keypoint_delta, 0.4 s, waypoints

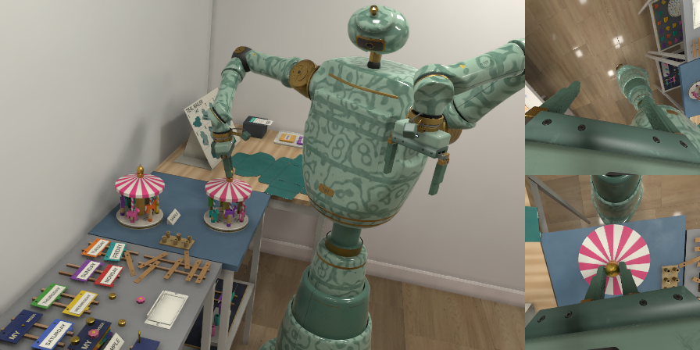R -37 749 1615, 24 97 -2, -10 0 -99, 24. L 377 447 1021, 0 100 0, -65 0 76, 110. Base. Camera 948, 4 42 91, 99 -11 0

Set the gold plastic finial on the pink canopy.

R501501507506499479490499495 L500500500 B500500500
